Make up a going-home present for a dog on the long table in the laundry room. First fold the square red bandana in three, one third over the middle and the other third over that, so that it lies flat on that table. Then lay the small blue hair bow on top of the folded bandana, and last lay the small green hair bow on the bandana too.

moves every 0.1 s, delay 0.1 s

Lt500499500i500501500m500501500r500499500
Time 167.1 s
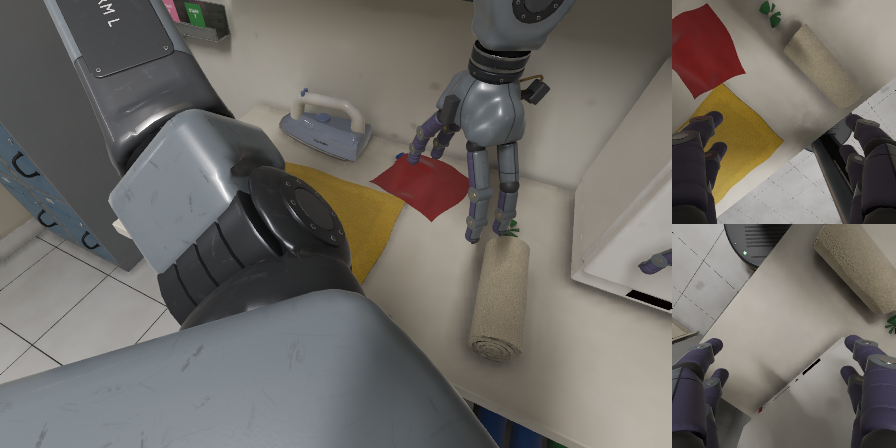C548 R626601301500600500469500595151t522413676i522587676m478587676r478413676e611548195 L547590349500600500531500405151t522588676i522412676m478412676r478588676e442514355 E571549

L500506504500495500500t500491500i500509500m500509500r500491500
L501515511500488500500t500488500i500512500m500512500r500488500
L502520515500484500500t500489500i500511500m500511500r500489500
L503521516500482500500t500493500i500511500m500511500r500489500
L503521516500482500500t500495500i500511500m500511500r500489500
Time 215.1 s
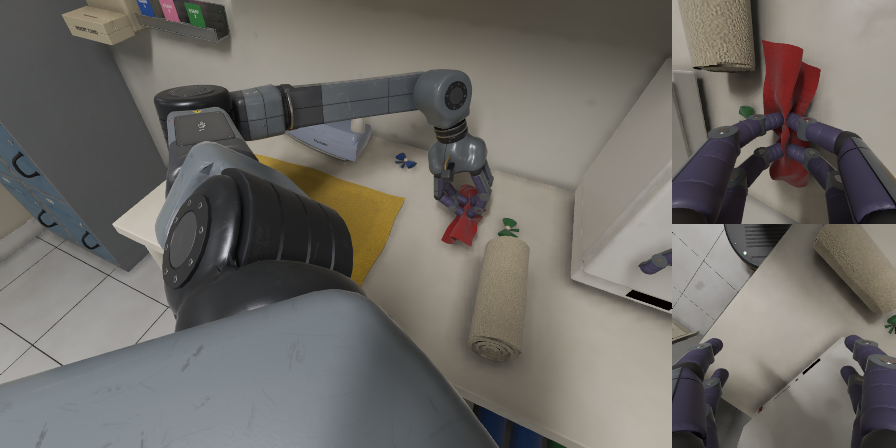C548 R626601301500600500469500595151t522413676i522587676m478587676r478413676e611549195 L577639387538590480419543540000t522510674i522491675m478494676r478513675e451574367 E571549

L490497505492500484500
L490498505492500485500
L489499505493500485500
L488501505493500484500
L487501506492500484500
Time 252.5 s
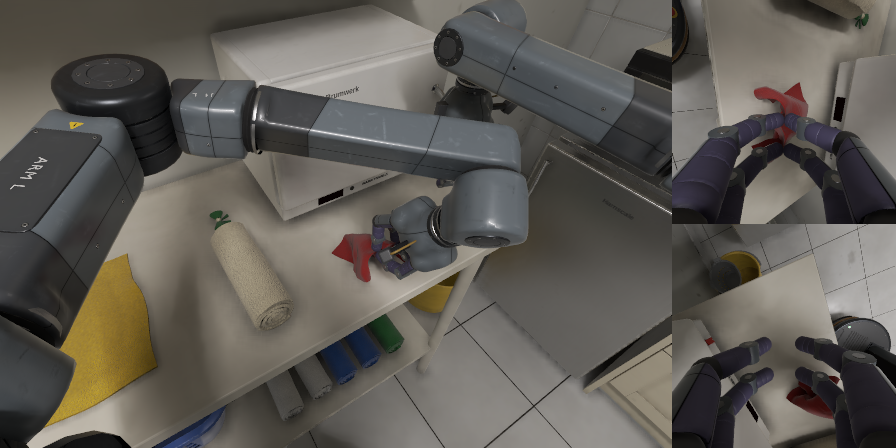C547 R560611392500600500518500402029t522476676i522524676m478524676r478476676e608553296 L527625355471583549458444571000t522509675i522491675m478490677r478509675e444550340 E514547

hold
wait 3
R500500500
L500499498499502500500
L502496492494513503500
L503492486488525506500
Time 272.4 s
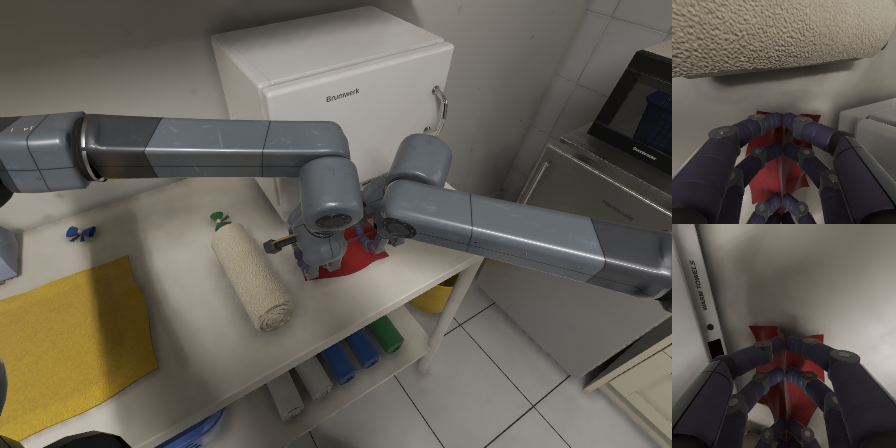C547 R521637375484592536538540417000t522492675i522510675m478510675r478491676e620571284 L490637360483592536461460583000t522506676i522490676m478489676r478508677e398554325 E514547

R503497495514500507500 L502496495514500507500e520494512
R502497496513500506500 L502497496513500506500e520495512
R502498498508500504500 L501497498508500504500
L500499499
R499501500
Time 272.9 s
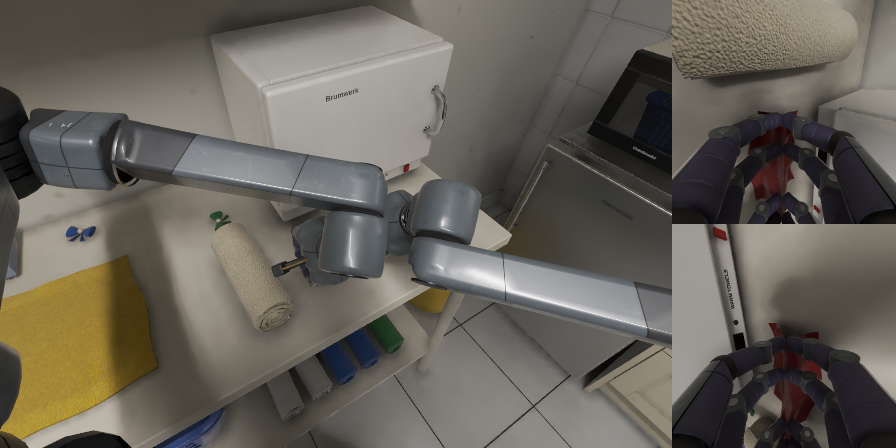C547 R522634373473577558532564430000t522492675i522510675m478509675r478491676e628576272 L490634358473577559468436569000t522505675i522490676m478490676r478508677e406552331 E514547

R499501500
hold
hold
hold
R501500500
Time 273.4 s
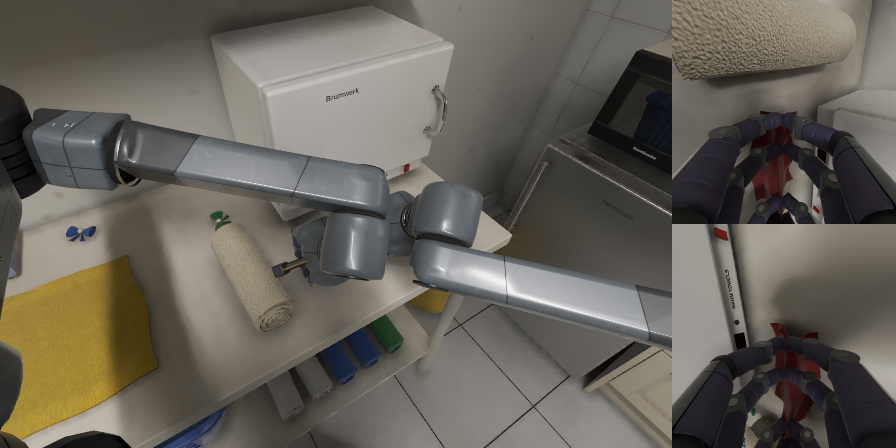C547 R522634373473576559532565430000t522492675i522510675m478509675r478491676e628576272 L490634358473577559468436570000t522505675i522490676m478490676r478508677e407552331 E514547

hold
hold
hold
R501496499507500503500 L500496499507500503500
R501492498514500506500 L500493498513500507500
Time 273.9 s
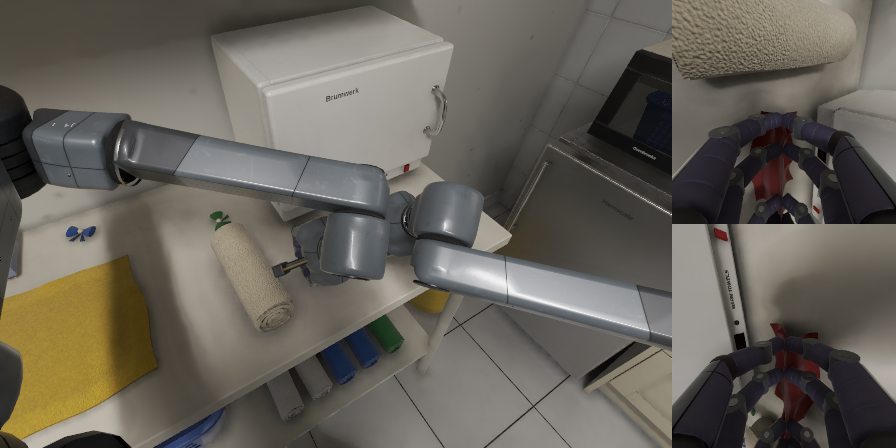C547 R523634373473576559532564430000t522492675i522510675m478509675r478491676e628576272 L490634358473577558468436570000t522505675i522490676m478490676r478508677e407552331 E514547

R502491497516500507500 L502491496516500508500e531492513
R503492498515500507500 L502491497515500507500m500534481e533486512
R501496499510500505500 L501494499509500504500e522490507
hold
Rr500534480
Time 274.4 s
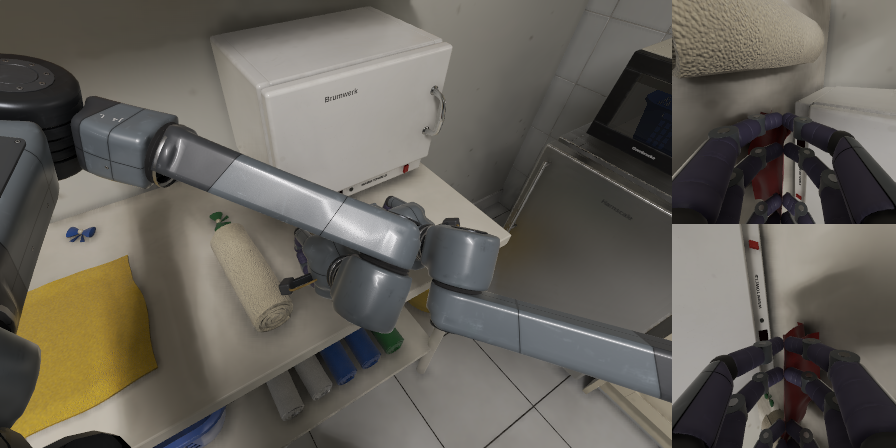C546 R522630373466557575524582449000t522492676i522510675m478509675r478491676e631584261 L490629358466557575476418552000t522505675i522489676m478490676r478508677e419548336 E514547

L498501500500499500500
L500500500
hold
hold
hold
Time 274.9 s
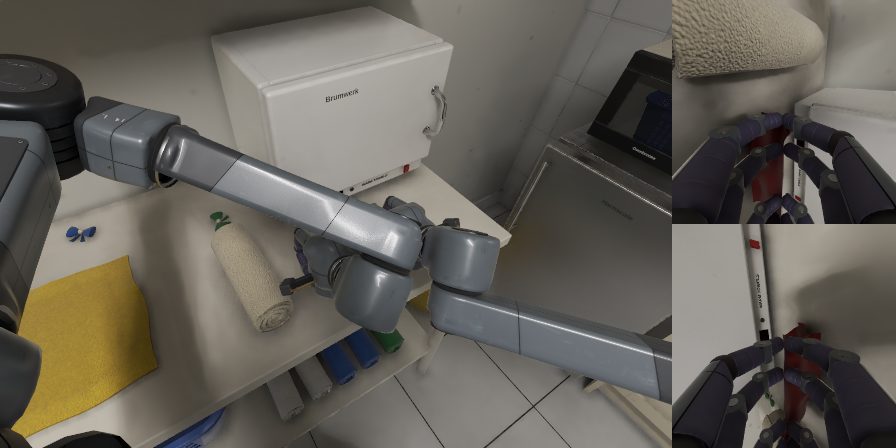C546 R523630373466556575523583449000t522492676i522510675m478509675r478491676e632584261 L490630358465557575476418551000t522505675i522489676m478490676r478508677e420548336 E514547

hold
hold
hold
hold
hold
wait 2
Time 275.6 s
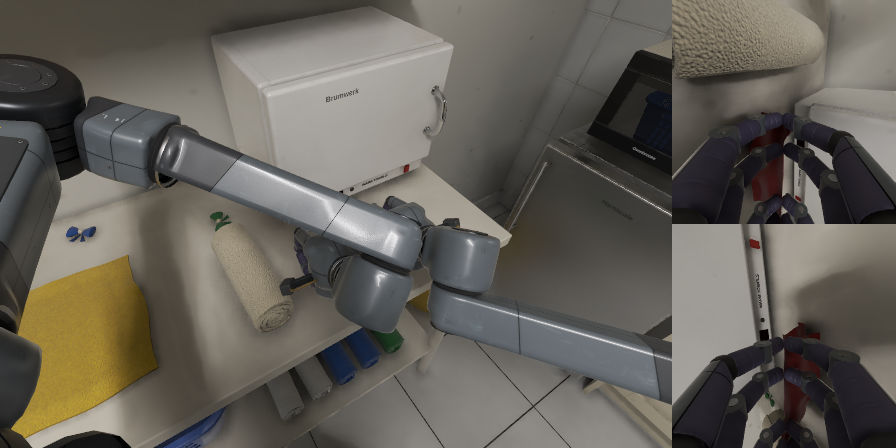C547 R523630373466556575524583449000t522492676i522510675m478509675r478491676e632584260 L490630358465557575476418552000t522505675i522489676m478490676r478508677e420548336 E514547

R506503488499500500500 L505503488e514493504
R511506477498500499500 L511507477498500499500e527485507
R514509472496500498500 L514508472496500498500e528483506
R514511472493500497500 L513510472493500497500e523486503
R511513476489500495500 L511513476489500496500e509497501
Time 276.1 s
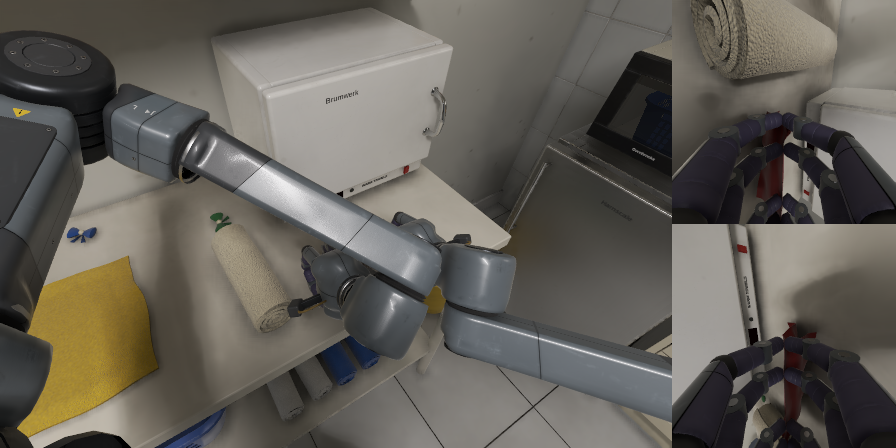C546 R526633365467559573525580446000t522492675i522510675m478509675r478491676e635583254 L494633350466560573475420554000t522505675i522489676m478490676r478508677e429544338 E514547

R509513481487500493500 L508513480486500494500e493504499
R506513485485499493500 L506514485484500493500
R505513488483500492500 L504513488483500492500
R504510493483500492500 L503510492483500492500
R502508497483500492500 L502508496483500492500
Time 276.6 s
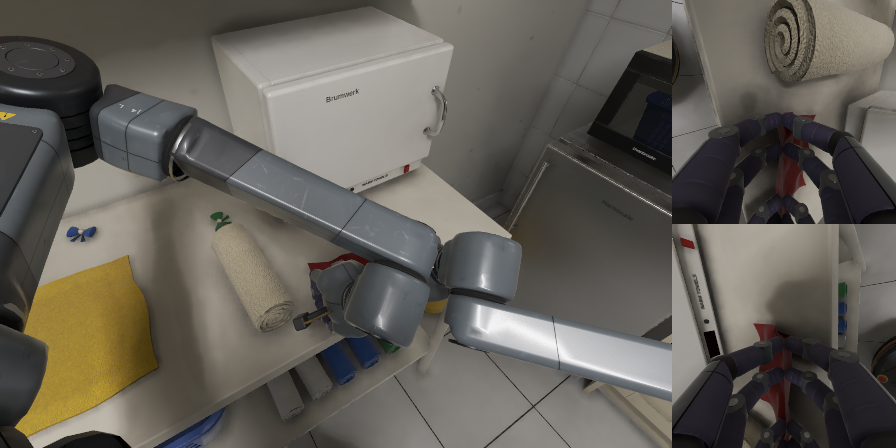C547 R532641354474579556533561428000t522492675i522510675m478509675r478491676e637577256 L499640338474579555467439572000t522505675i522490676m478490676r478508677e426545337 E514547

R501507499483500491500 L501508499483500492500e465513489
R500505499484500492500 L499507500485500492500
R500503500490500495500 L498504501491500495500
R500501500 Li500531482
L501499500
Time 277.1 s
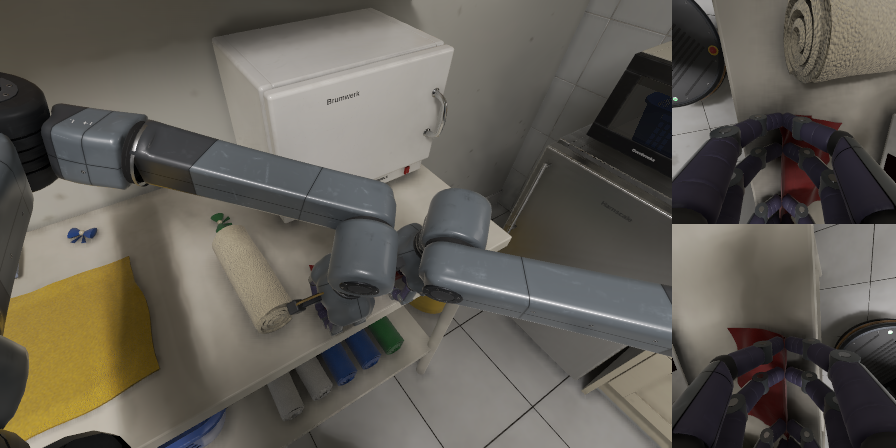C547 R533646351486594531539534415000t522492675i522510675m478509675r478491676e632573269 L500646336485594531461465585000t522504675i522492675m478490676r478508677e412550332 E514547

hold
hold
Ri500468482 L499500500500500499500
Rt500517490i500474486m500474486r500527484 L499500500t500484491i500526486m500528485r500471483
Rt500503497i500491495m500492495r500509494 Lt500500497i500508495m500510494r500490493
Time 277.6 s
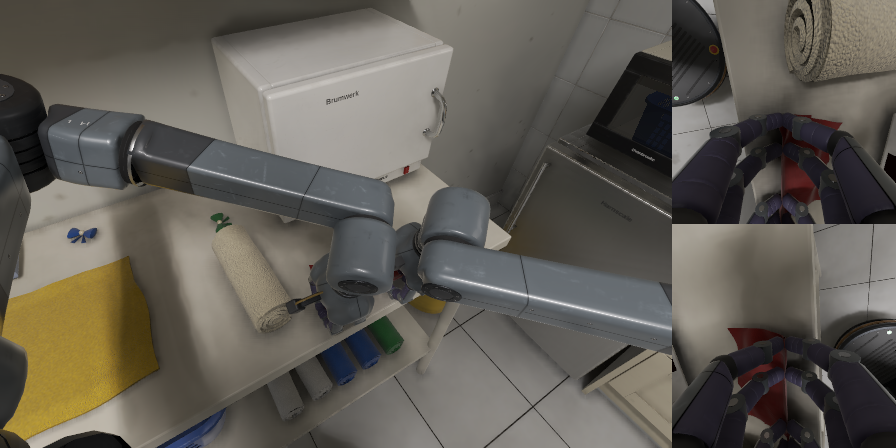C547 R533646351486594531539534415000t522492675i522510675m478509675r478491676e631573269 L500646336486594531460466585000t522504675i522491675m478490676r478508677e410550332 E514547

Rt500489500i500508500m500509500r500491499 Lt500514500i500490499m500492499r500509498
Rt500486501i500513501m500514501r500487500 Lt500515501i500486501m500487501r500514500
Rt500486501i500516502m500516502r500484501 Lt500514502i500486502m500485502r500516501
Rt500494500i500508501m500508501r500492501 Lt500507501m500492501r500509501
Rt500499500m500502500 Lm500498500r500503500
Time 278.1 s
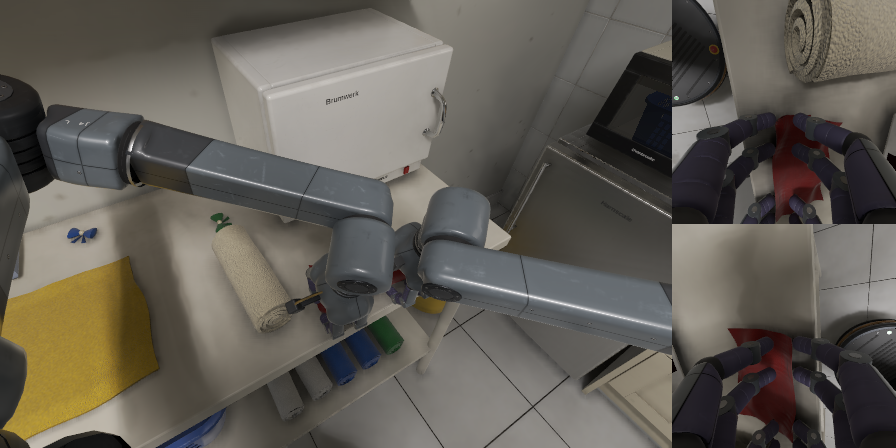C547 R533646352486594531539535415026t522477676i522522676m478523676r478478676e631573270 L500646336486594531460466585023t522521676i522479676m478478676r478522676e410551332 E514547

Rm500499500
Lr500499500
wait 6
R500488499496500498500t500494500i500506500m500507500r500494500 L500488499496500498500t500506500i500494500m500494500r500506500
R499476501492500497500t500488500i500512500m500512500r500488500 L500475500492500497500t500512500i500488500m500488500r500512500
R495470509489500495500 L495470509489500495500
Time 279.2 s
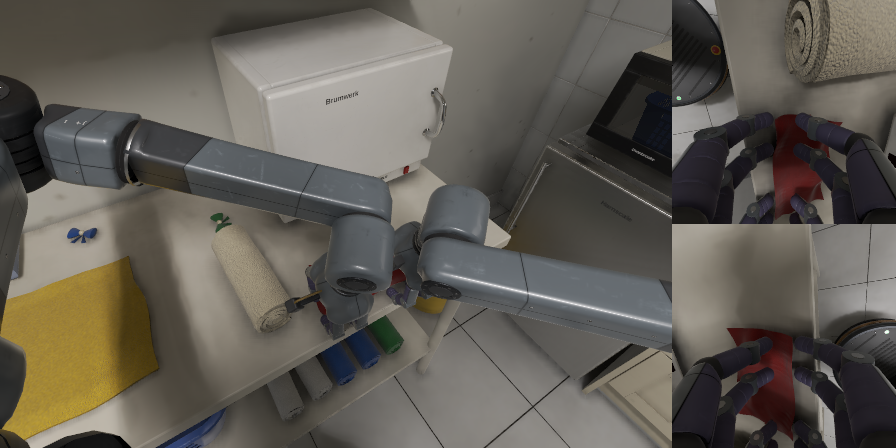C547 R533644351487595529540532414029t522476676i522524676m478524676r478476676e630572271 L500643336487595529460468586029t522524676i522476676m478476676r478524676e408550331 E514547

R491470518487500493500r500494500 L490471518487500494500
R488473525487500493500i500502500 L487475524487500494500
R487478526488500494500 L487480526488500494500
R490482522490500496500 L489484523490500495500
R493486517493500497500 L492487517493500497500
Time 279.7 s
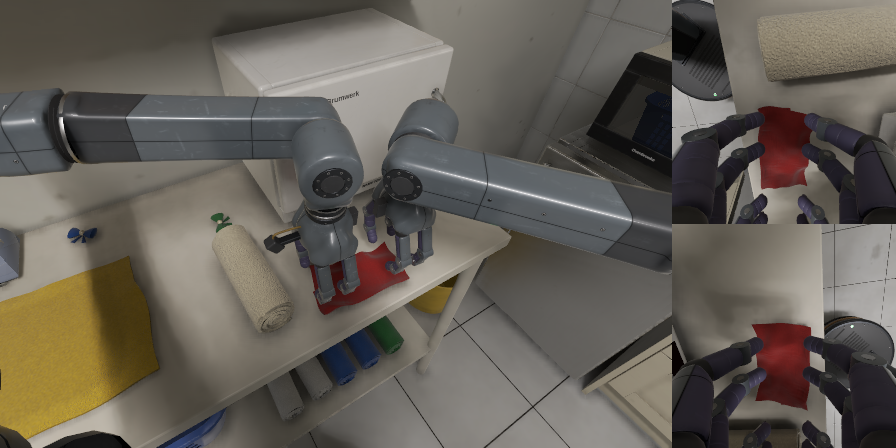C547 R529629360497600507542508409050t522465676i522534676m478534676r478466676e617563288 L496629345497600507458493591050t522535676i522466676m478465676r478534676e395548323 E514547

R496492509496500498500 L496493508496500498500
hold
L500500500
hold
R501502500i500499500 L501502500t500499500i500501500r500499500
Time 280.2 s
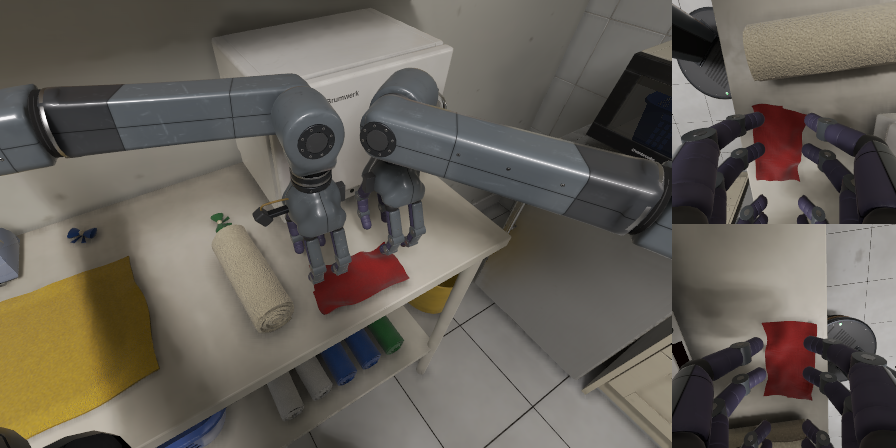C547 R527625365500600499542499409050t522465676i522534676m478534676r478466676e609561295 L494626349501600499458501591050t522535676i522466676m478465676r478534676e392549321 E514547

R503514498t500504499i500494499m500494499r500506499 L505513499t500496499i500506499m500506499r500494499
R504527496500501500500t500502500i500498500m500498500r500502500 L509526499500501501500t500498500i500502500m500502500r500498500e509504508
R505533496t500505499i500493498m500493499r500507498 L510532499t500496499i500505499m500506499r500494499e511507509
R506533497501501500500t500500501i500501501m500501501r500499501 L509533500501501500500t500501500i500498500m500499500r500502500e511509508
R503530497i500502501r500498501 L505530499r500502500e505508504
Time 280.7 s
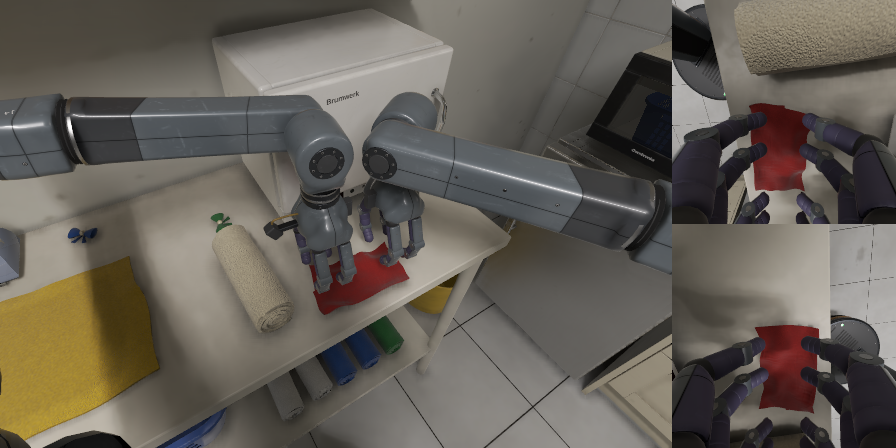C547 R528635364500600499541499409043t522468675i522530675m478531675r478470675e610565293 L497635349500600499459500591043t522532676i522469676m478469675r478531676e396551324 E514547

R500525498e500508498 L501525499
R499519499e498505500 L499519499
R500513500m500501500e499503500 L499514500
R501507500 L500508500
Rr500499500 Li500500501
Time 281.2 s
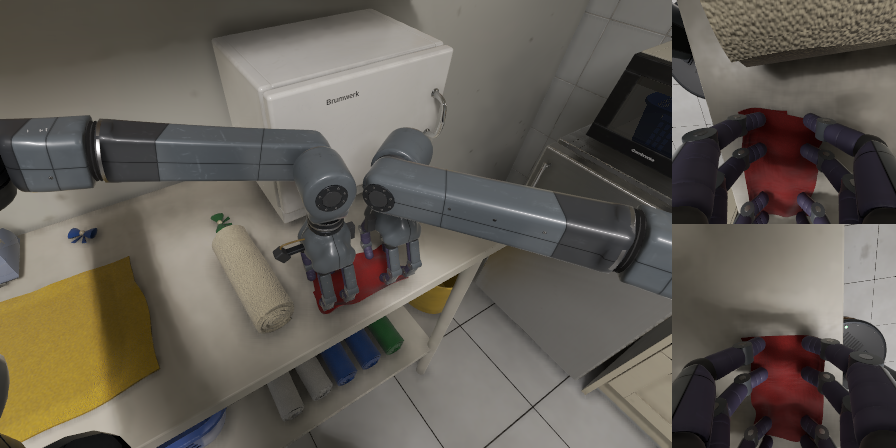C546 R529647363500600500541500409045t522468676i522532676m478532676r478468676e610569292 L498648349500600500460500591046t522533676i522467675m478468675r478532675e398555326 E514547

Ri500501500 L500504500499500500500t500498500i500502500m500503500r500497500
Rr500499500 Lt500495499i500506499m500507499r500492499
Rm500502501 Lt500493498i500509498m500510498r500490498
R501506500t500502500i500500501m500500501r500501501 L500504500t500494499i500507499
Rt500506500i500496501m500496501r500504501 Lt500489498i500514497m500515496r500486496
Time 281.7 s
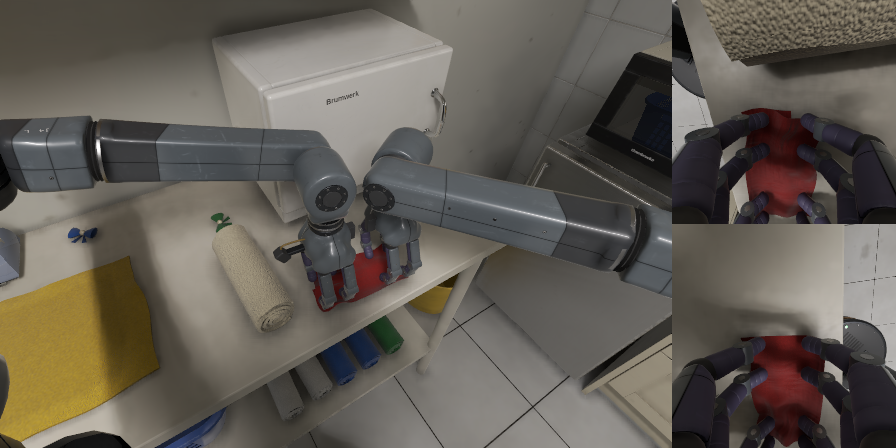C546 R529647363500600500541500409045t522468676i522532675m478532675r478468676e610569293 L498648349500600500460500591036t522528674i522473674m478474674r478526674e398555326 E514547

Lt500483495i500523492m500523492r500477492
Rt500506500i500495500m500496500r500505500 Lt500481494i500526490m500525490r500474490
Rt500506500i500495500m500495500r500505500 Lt500485495i500520492m500520492r500480492
Rt500506500i500496500r500505500 Lt500488497i500515495m500519493r500481493
Rt500506500i500496501m500496501r500505501 Lt500488496m500520492r500480492
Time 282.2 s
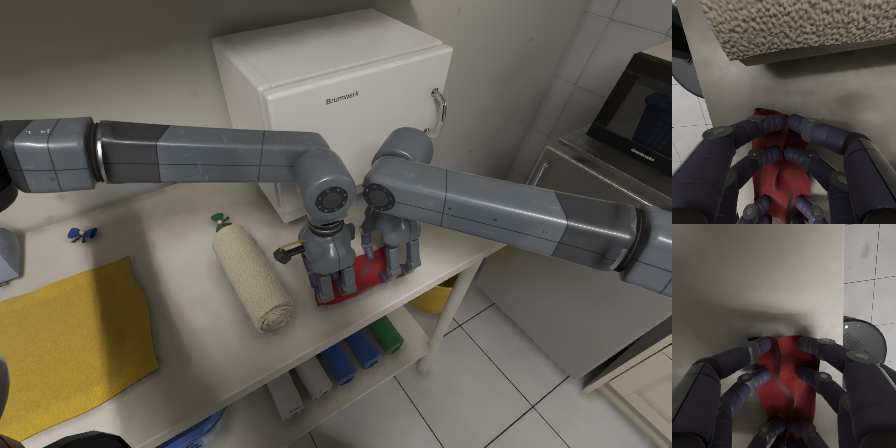C546 R529647363500600500541500409033t522475676i522527676m478528675r478473676e610569293 L498648349500600500460500591000t522512670i522493668m478490670r478510670e398555326 E514547

Rt500506500i500496501m500497501r500504501 Lt500487495i500517493m500521491r500479491
Rt500506500i500496501m500496501r500504501 L500502501t500485494i500518492m500523490r500478490
Rt500506500i500496500m500496500r500505500 Li500519491m500523489r500477489
Rt500506500i500496500m500496500r500505500 Lt500484493m500524488
Rt500506499i500496500m500496500r500505500 Lt500483492i500521489r500476488
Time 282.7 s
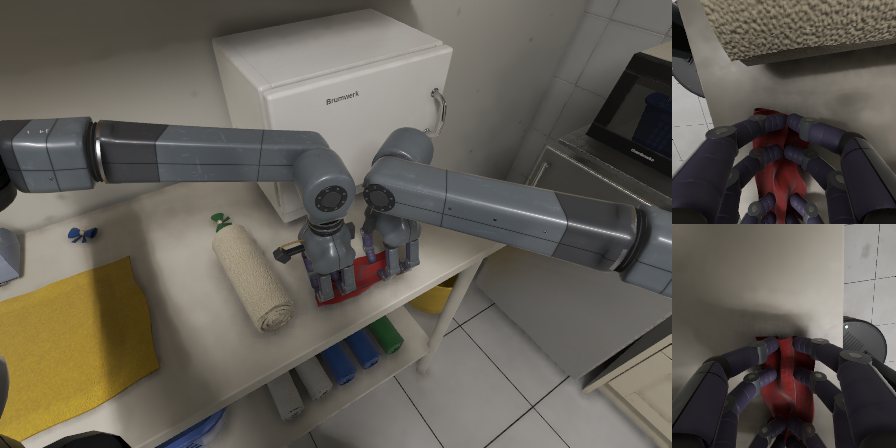C546 R529647363500600500541500409014t522486676i522519676m478521675r478481676e610569293 L498648349501600500460500591000t522511673i522493671m478490672r478510672e398555326 E514547

Rt500506500i500496501r500504501
Rt500505500m500497501r500504501
Rt500505500i500496501m500497501r500504501 Lm500525488
Rt500506499i500495500m500496500r500505500
Ri500495500m500496500r500505500 Lr500475488
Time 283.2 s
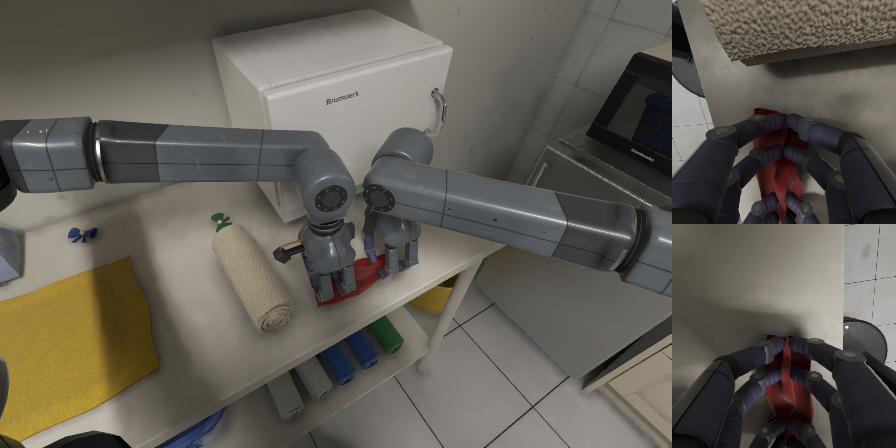C546 R529647363500600501541501409003t522493676i522515676m478516676r478488676e610569293 L498648349501600500460500591000t522511673i522493671m478490672r478510672e398555326 E514547

Rt500501500i500500499m500495500r500506500
Rr500506500
Rt500503499i500496499m500497499r500504499
Rt500512494i500483493m500485493r500515492
Rt500520489i500471486m500473486r500526484
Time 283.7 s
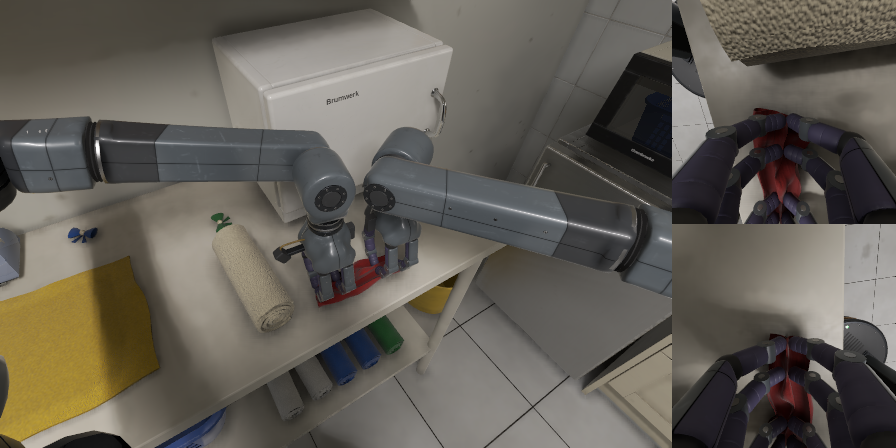C546 R529647364500600501541501409001t522495676i522515676m478514676r478492677e611569293 L498648349501600500460500591000t522511673i522493671m478490673r478509672e398555326 E514547

Rt500523486i500466482m500468483r500531481
R501506500m500469483
hold
hold
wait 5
R501496500506500503500 L499494501506500504500
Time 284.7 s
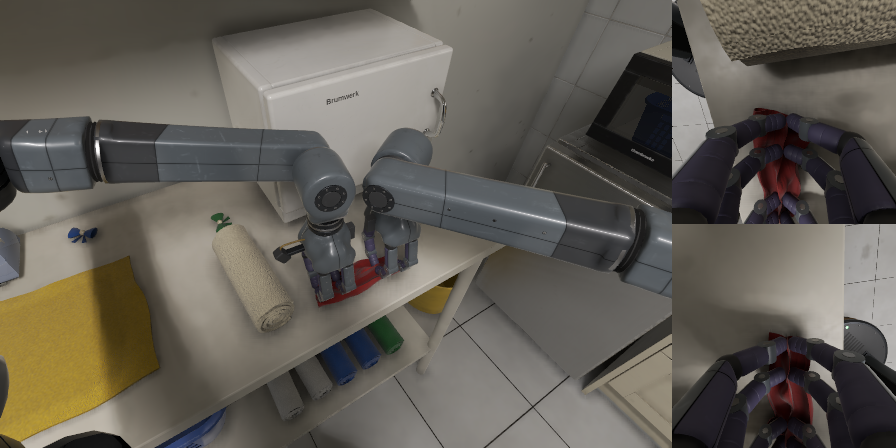C546 R529647363501600501541501409000t522497676i522514675m478513675r478494675e610569293 L498648349501600500460500591000t522511673i522493671m478490673r478509673e398555326 E514547

R502488501512500506500 L499485501513500507500
R502483502516500508500 L500482500516500508500t500483492i500522489
R500484501517500508500 L500484500517500508500m500526486
R499490501516500508500 L499490501517500508500r500475487
R499495502516500508500 L498495502516500508500t500482491
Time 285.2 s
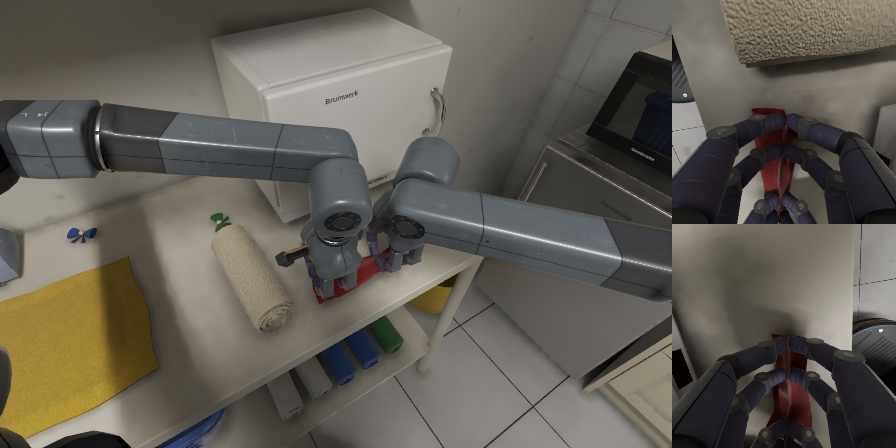C546 R528641365491597523539525411000t522497676i522514675m478512675r478494675e620569284 L497641350491597523461476589000t522511674i522493672m478490673r478509673e401550328 E514547

R500497503517500508500 L498496503516500508500
R500497502517500508500 L499496502516500508500
R500497501516500508500 L500496501517500508500i500523488
R500498501516500507500 L499497501517500508500
R499497503517500507500 L498498502516500508500
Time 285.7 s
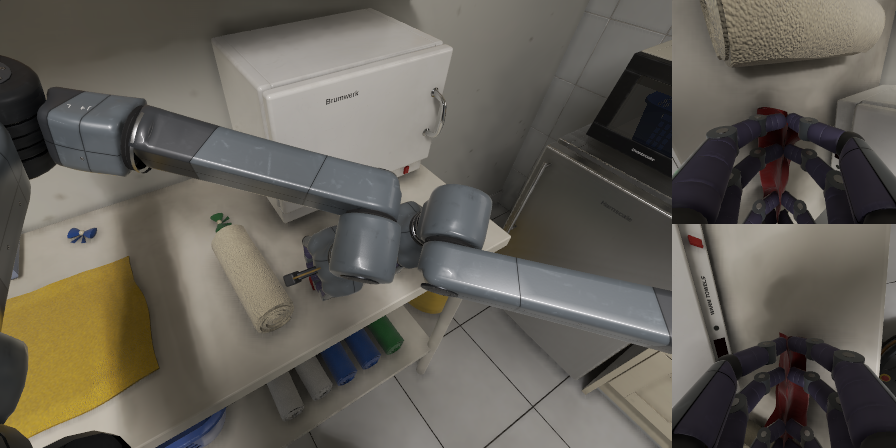C546 R528638367476581554533559426000t521497675i522514675m478512675r478494675e630575270 L496638353476581554468441574000t522511674i522493672m478490673r478509673e412546333 E514547

R499498504517500508500 L498498503516499507500e531496510
R499498504517500508500 L498498503517499507500
R500499503516500507500m500470484 L499498502516500507500e535495508
R500500501510500505500 L500499501509500505500
L500499501503500502500
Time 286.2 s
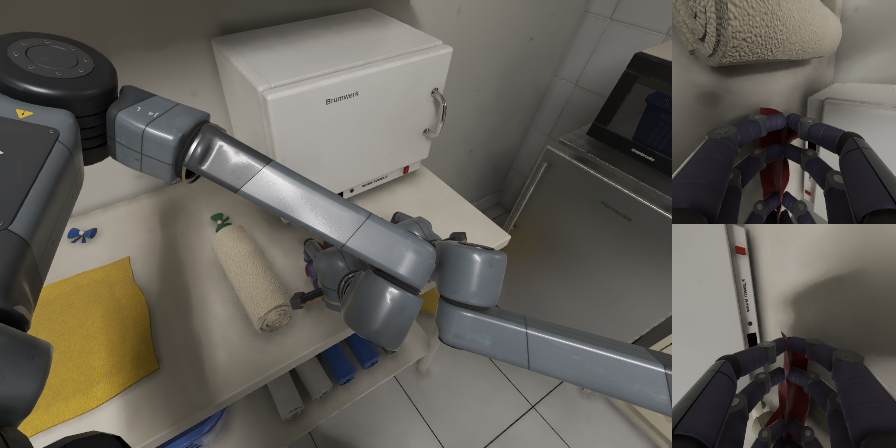C546 R526636369467558575524581447000t521497675i522514675m478512675r478494675e634584257 L495636355468558575477418553000t522511674i522493672m478490673r478509673e429544338 E514547

hold
hold
hold
hold
hold
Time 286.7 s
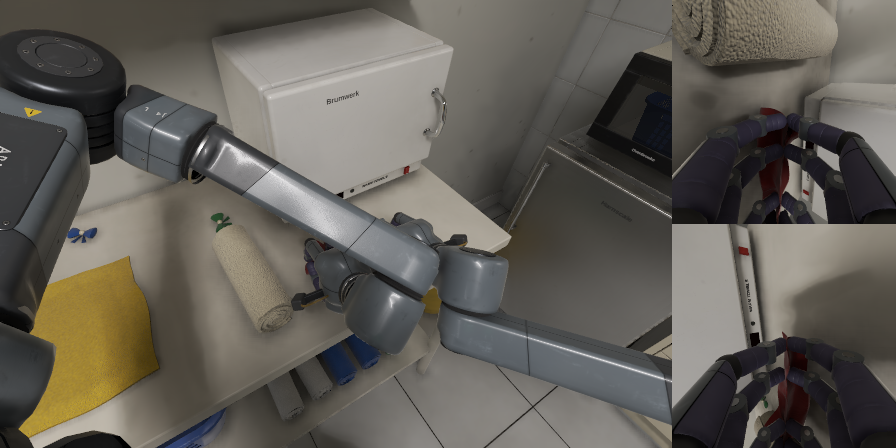C547 R527636369467556575523583448000t521497675i522514675m478512675r478494675e634586255 L495636355467557576477418552000t522511674i522493672m478490673r478509673e432544338 E514547

R501500501 L499500500
hold
hold
hold
hold
R505504489499500500500 L504504489499500500500e511499502
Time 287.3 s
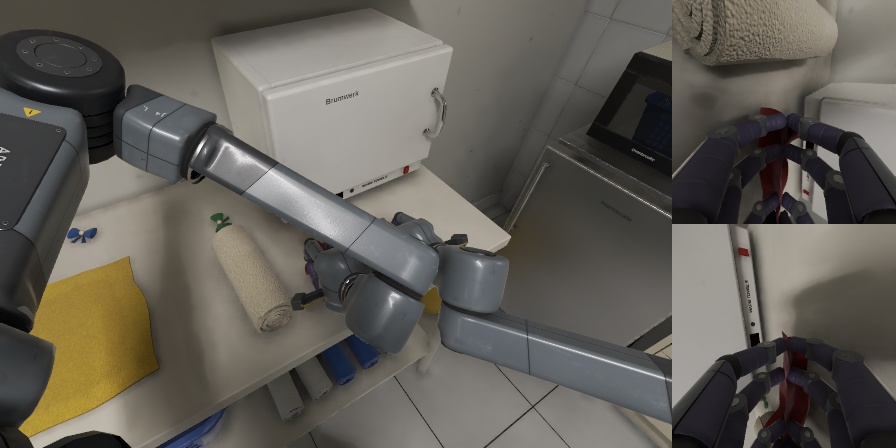C547 R527636369467556575523583448000t521497675i522514675m478512675r478494675e634586255 L495636355467557576477418552000t522511674i522493672m478490673r478509673e431544338 E514547

R510509479497500499500 L509509478497500499500e521496503
R512511476492500496500 L511511475492500497500e513499501
R511511478487500494500 L510511478487499494500e494504499
R507509485484500493500 L506510485484499493500
R503509490483500492500 L502509491483500493500
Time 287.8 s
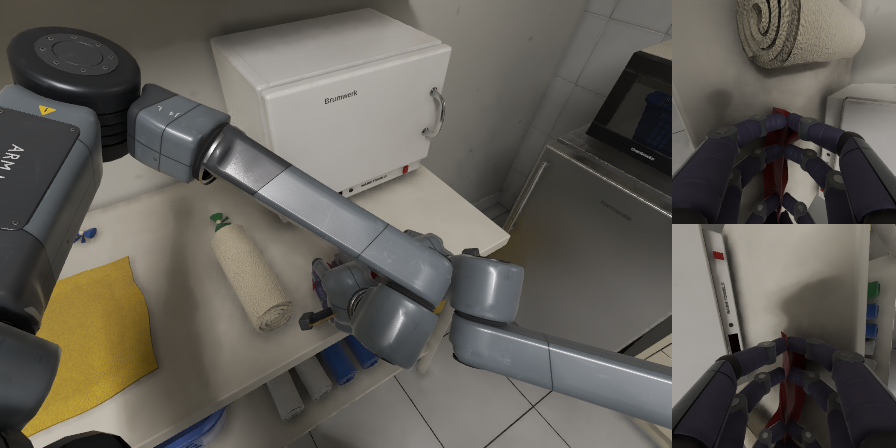C546 R531641359470568567527573437000t521497675i522514675m478512675r478494675e637582252 L499641344470569566472428563000t522511674i522493672m478490673r478509673e435544339 E514547

R502507494482500492500 L501507495483500492500
R503506496482500492500 L501505496483500492500e461509491
R502504498483500492500 L501504498483500492500e461512489
R500503499484500492500 L500503500484500493500e466508489
R499501500490500495500e490490520 L498501501490500495500
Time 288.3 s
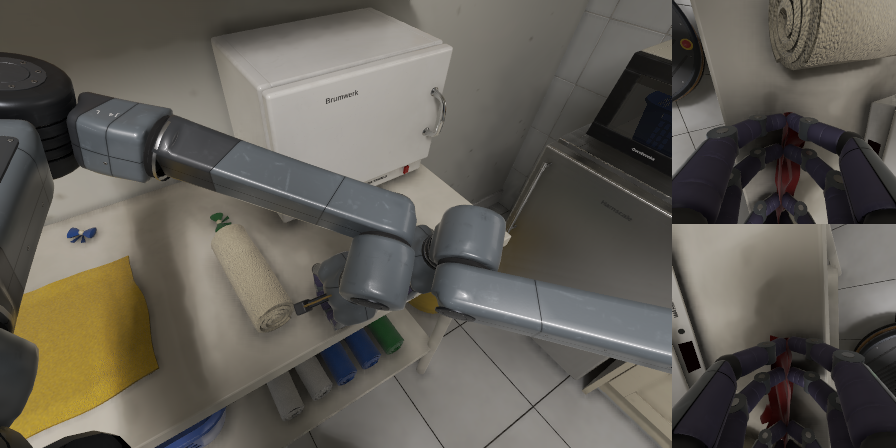C546 R533645355482589541536545418000t521496675i522514675m478512675r478494675e634574264 L501644340481589541464455582000t522511674i522493672m478490673r478509673e418547335 E514547

L499500501
hold
hold
hold
hold
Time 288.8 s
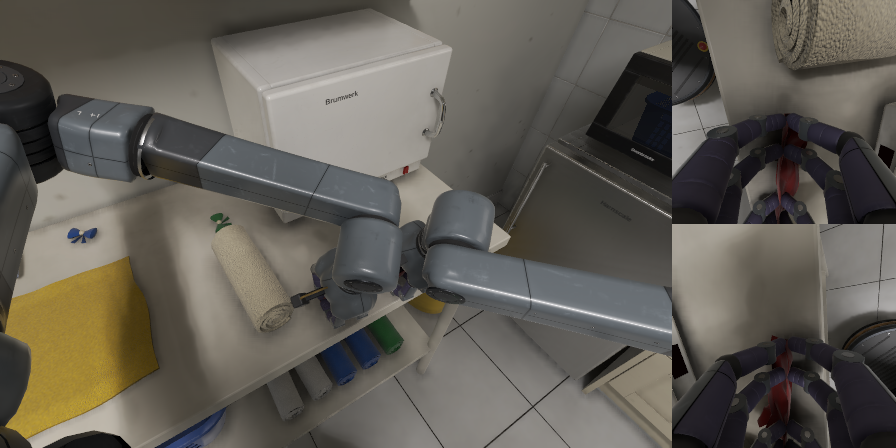C546 R533646355484592536537539416000t521496675i522513675m478512675r478494675e631572269 L501645340484592536463461584000t522511674i522493672m478490673r478509673e413548334 E514547

Rt502518490i500471486m500474487r500526485 L499500500t500485493i500518491m500522489r500479489
Rt502503496i500487494m500489495r500508494 Lt500496498i500504499m500507497r500493497
Rt501486500i500504500m500506500r500489500 Lt500508501i500488503m500491502r500509502
Rt501482501i500510501m500511502r500484501 Lt500512502i500484504m500487503r500514503
Rt501482501i500514502m500514502r500483501 Lt500512502i500483504m500485503r500516503
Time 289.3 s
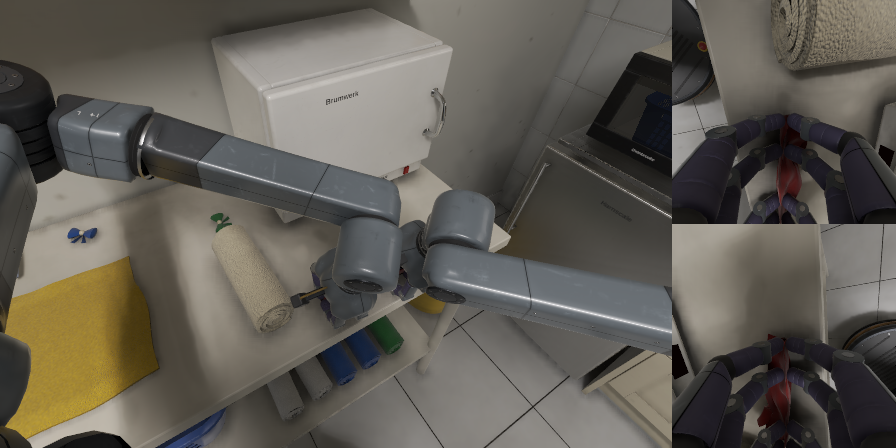C546 R533646355484592536537539416006t522488675i522513674m478513674r478489675e631572269 L501645340484592536463461584007t522515674i522489673m478487674r478512674e413548334 E514547

Rt500492500i500508501m500508501r500490501 Lt500506501i500491502m500492501r500509502
Rt500499500m500502500r500497500 Lt500501500i500497500r500503500
hold
Rr500501500
hold
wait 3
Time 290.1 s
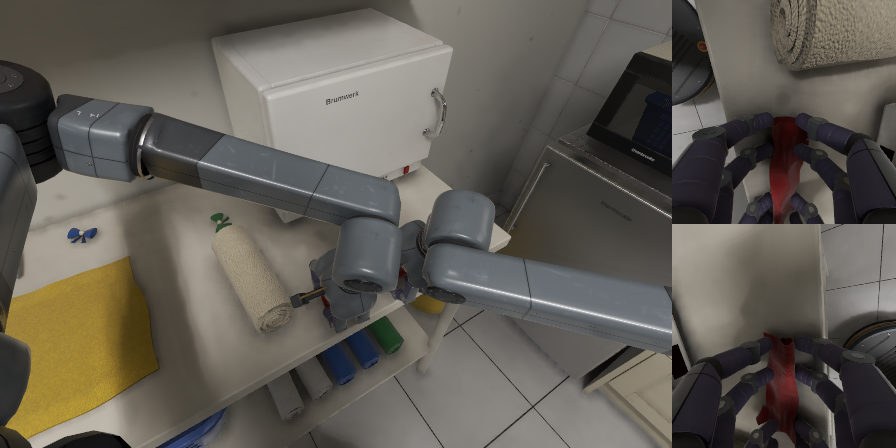C547 R533646355484592536537539416027t522477676i522523676m478523676r478477676e632572269 L501645340484592536463461584027t522523676i522477675m478477676r478523675e413548334 E514547

hold
R499500500
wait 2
R500498499499500500500 L500498499
R501491497497500498500 L501491497497500499500
R502483496494500497500 L502483496493500497500
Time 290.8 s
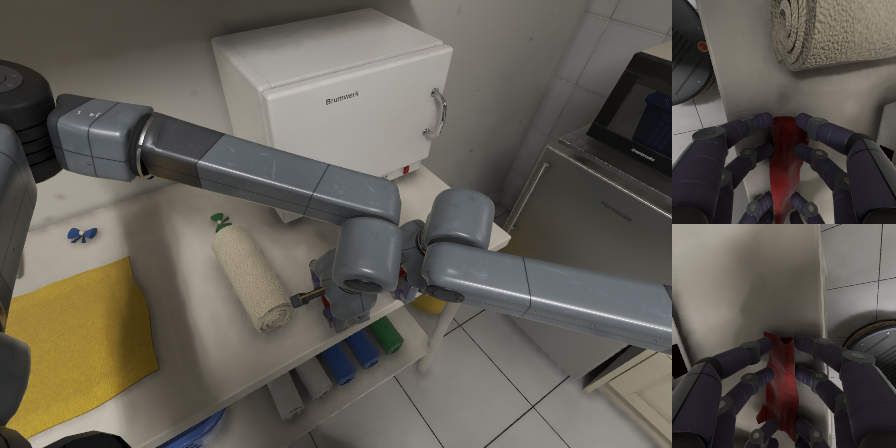C547 R533645354485592535537538415027t522477676i522523676m478523676r478477676e631572269 L501645340484592535463462585027t522523676i522477675m478477676r478523675e413548334 E514547

R501478498490500496500 L500479498490500496500
R500477501488500494500 L498478501488500495500
R498479505486500494500 L496480505487500494500
R498482509485500494500 L495482508486500493500
R497483510486500493500 L495484508486500494500
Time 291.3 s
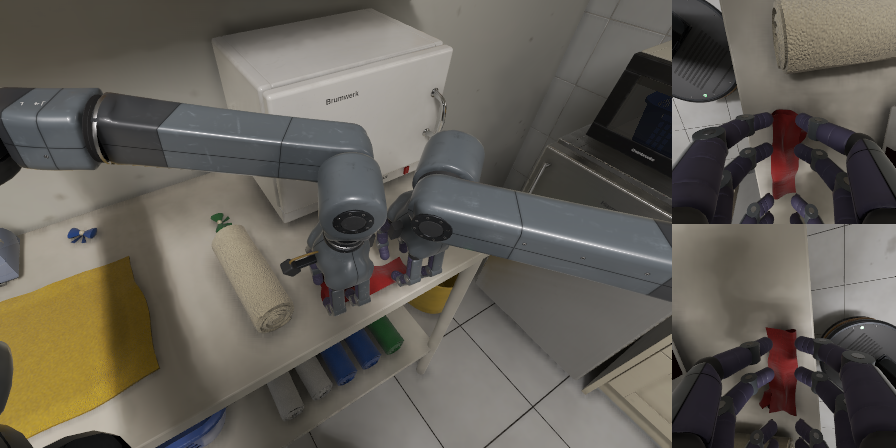C546 R534634354493599515539516410027t522477676i522523676m478523676r478477676e627565278 L501633340493599514460484590027t522523676i522477675m478476676r478523675e403547329 E514547

R497484509488500494500 L495486508488500495500
R498491505492500497500 L497491505493500496500
hold
hold
hold
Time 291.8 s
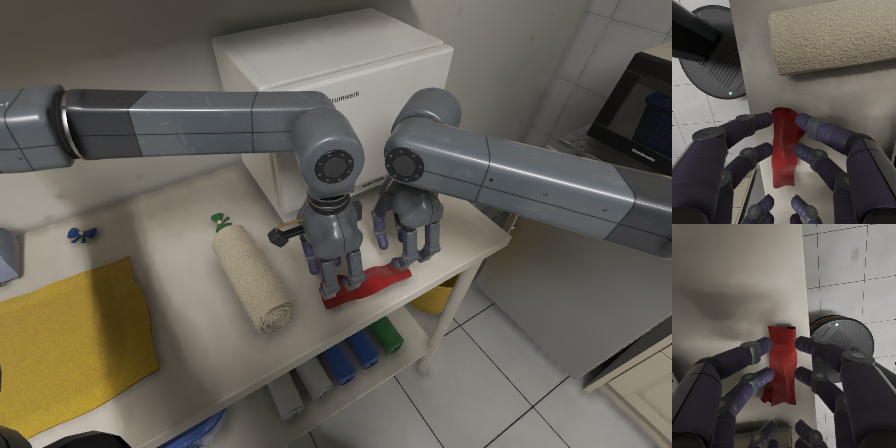C547 R533629357500600500540500408027t522477676i522523676m478523676r478477676e618561288 L500628342500600500460500592027t522523676i522477675m478476676r478523675e396548324 E514547

L501500500
hold
hold
R500500500
R500500500
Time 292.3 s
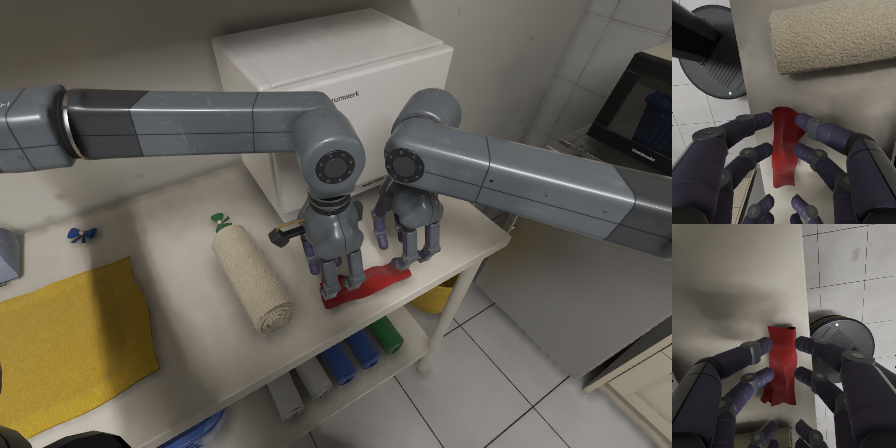C547 R533629357500600500540500408027t522477676i522523676m478523676r478477676e618561288 L500628342500600500460500592027t522523676i522477675m478476676r478523675e396548324 E514547

hold
hold
R510505505498500505500
R521511510495500511500
R527515512493500515500
R529516513493500516500 L501500500
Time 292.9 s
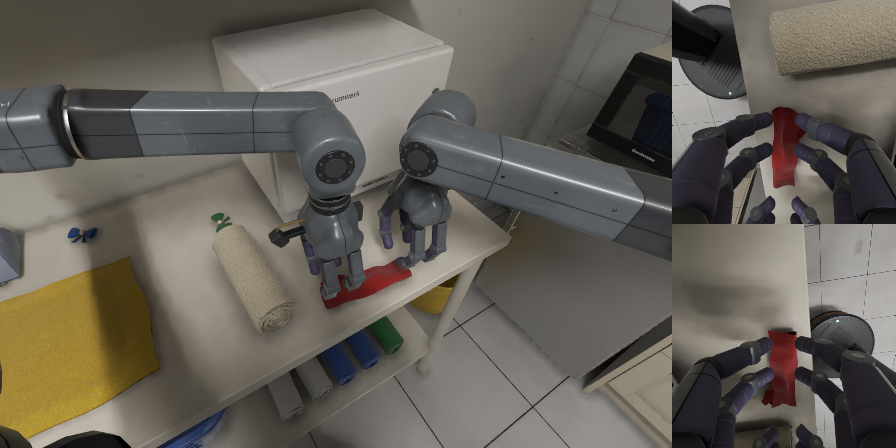C547 R537631359492600496540500408027t522477676i522523676m478523676r478477676e621564285 L500628342500600500460500592027t522523676i522477675m478476676r478523675e397548324 E514547

R527516513494500516500
R524514512494500515500
R520511509495500512500
R517509507496500509500
R510506504498500505500
